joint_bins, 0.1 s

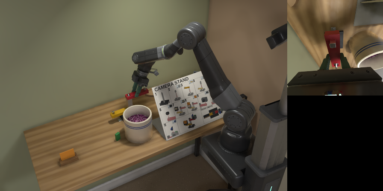R joints -31 45 71 26 56 104, 561 332 155, -3 41 -91, -100 -7 0, 31. Torso joints 516. Base. Camera -786 801 1191, 75 -29 -60, -39 -92 -5

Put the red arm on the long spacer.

128 128 128 128 128 128 107 128 128 128 128
